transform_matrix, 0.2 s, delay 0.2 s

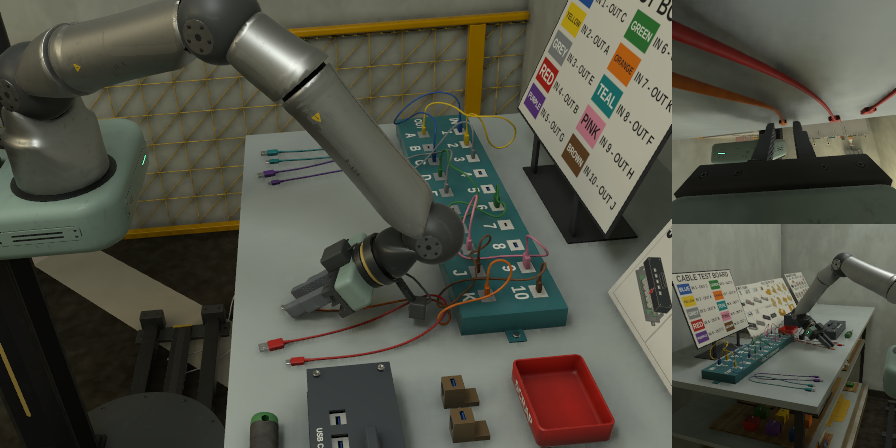R 404 -265 19, -79 22 -57, -27 -96 0, 25. Camera 432 -1041 656, 3 83 -55, 100 -7 -5
matrix: 0.549 -0.268 -0.792 0.404 -0.154 -0.963 0.219 -0.265 -0.822 0.002 -0.570 0.019; gripper: 0.025

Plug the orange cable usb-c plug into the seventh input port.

gripper: 0.019
